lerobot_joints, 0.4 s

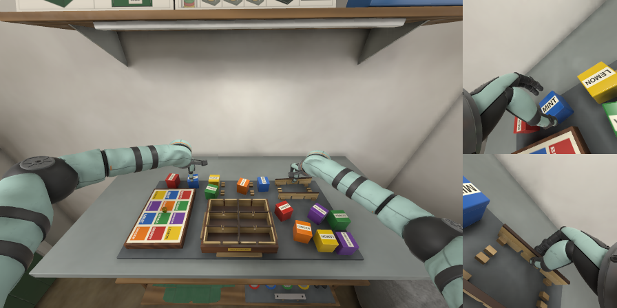R joints 68 45 -53 65 68 -64 52, 693 -242 44, 4 0 -100, 100 5 4, 2, tips 13 30 104, 20 44 106, 5 45 104. L joints 92 51 -91 76 80 -67 92, 666 212 82, 0 0 -100, -97 -25 0, 57, tips 12 -4 105, 20 -75 105, 5 -74 105. Torso joints 236. Base. Camera 159 5 539, 83 5 -56, 6 -100 -1
{"right_j1.pos": 67.7, "right_j2.pos": 44.9, "right_j3.pos": -53.2, "right_j4.pos": 65.3, "right_j5.pos": 68.0, "right_j6.pos": -63.8, "right_j7.pos": 51.6, "right_grip.pos": 2, "right_thumb_x.pos": 12.8, "right_thumb_y.pos": 30.0, "right_thumb_z.pos": 104.2, "right_index_x.pos": 19.9, "right_index_y.pos": 43.6, "right_index_z.pos": 105.9, "right_middle_x.pos": 4.9, "right_middle_y.pos": 45.0, "right_middle_z.pos": 104.2, "left_j1.pos": 92.0, "left_j2.pos": 50.6, "left_j3.pos": -91.4, "left_j4.pos": 76.4, "left_j5.pos": 79.9, "left_j6.pos": -66.6, "left_j7.pos": 92.2, "left_grip.pos": 71, "left_thumb_x.pos": 12.3, "left_thumb_y.pos": -4.3, "left_thumb_z.pos": 104.7, "left_index_x.pos": 20.2, "left_index_y.pos": -74.5, "left_index_z.pos": 105.5, "left_middle_x.pos": 5.1, "left_middle_y.pos": -74.2, "left_middle_z.pos": 105.1, "t1.pos": 236.0, "forward.pos": 0.0, "left.pos": 0.0, "turn_left.pos": 0.0}

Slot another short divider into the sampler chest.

{"right_j1.pos": 68.8, "right_j2.pos": 50.4, "right_j3.pos": -50.5, "right_j4.pos": 76.6, "right_j5.pos": 77.8, "right_j6.pos": -69.0, "right_j7.pos": 44.6, "right_grip.pos": 0, "right_thumb_x.pos": 12.8, "right_thumb_y.pos": 35.3, "right_thumb_z.pos": 102.6, "right_index_x.pos": 20.0, "right_index_y.pos": 42.6, "right_index_z.pos": 105.4, "right_middle_x.pos": 5.3, "right_middle_y.pos": 44.6, "right_middle_z.pos": 104.1, "left_j1.pos": 92.0, "left_j2.pos": 50.6, "left_j3.pos": -91.4, "left_j4.pos": 76.3, "left_j5.pos": 79.9, "left_j6.pos": -66.6, "left_j7.pos": 92.2, "left_grip.pos": 71, "left_thumb_x.pos": 12.3, "left_thumb_y.pos": -4.4, "left_thumb_z.pos": 104.7, "left_index_x.pos": 20.2, "left_index_y.pos": -75.1, "left_index_z.pos": 105.4, "left_middle_x.pos": 5.0, "left_middle_y.pos": -74.4, "left_middle_z.pos": 105.1, "t1.pos": 236.1, "forward.pos": -0.1, "left.pos": 0.0, "turn_left.pos": 0.0}
